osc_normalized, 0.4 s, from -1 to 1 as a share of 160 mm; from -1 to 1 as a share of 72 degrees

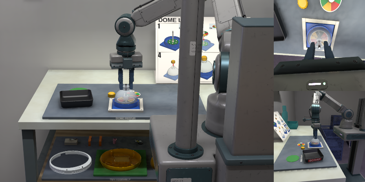R 473 281 92, 0 0 -100, 13 -99 0, 25. Base. Camera -1091 332 627, 94 -5 -33, -5 -100 1

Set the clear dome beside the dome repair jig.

[-0.001, -0.028, 0.301, 0.000, 0.000, 0.000, 1.00, 0.000, 0.000, 0.000]
